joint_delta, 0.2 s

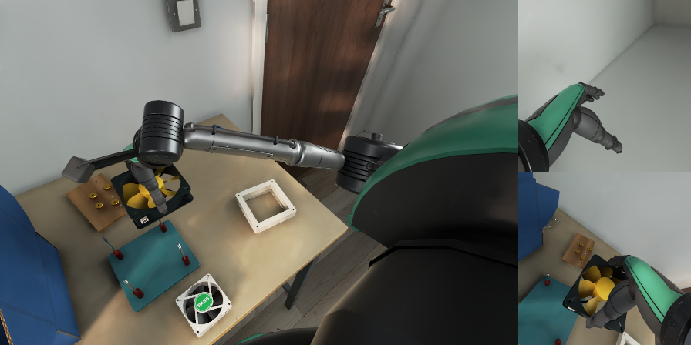R joints 43 39 -51 121 28 -87 59, 462 -87 160, 0 8 -100, 100 2 0, 96, tips 16 -16 121, 22 113 120, 4 112 123, -12 112 119, -28 104 102. L joints 71 16 20 127 -6 -87 68, 407 436 742, 99 -7 14, -3 -96 -27, 96, tips 15 12 123, 21 -106 124, 4 -106 125, -13 -107 122, -28 -104 102. Torso joints 313. Base. Head -39 46. Camera 89 -51 567, 50 -44 -75, -63 -78 4

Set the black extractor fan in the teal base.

R493453455541448443549500t495526503i499479506m501485502r501490503l500500500 L499500501501501500500500 B500500500
